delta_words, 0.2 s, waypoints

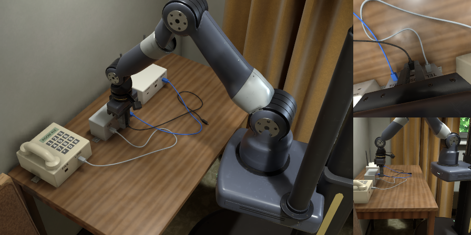R -163 1004 1022, 0 100 -1, -54 -1 -84, 15. Camera 1842, 1 69 72, 100 -2 0

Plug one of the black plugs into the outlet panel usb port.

R down 2 away 1 tipaway 0 close 9
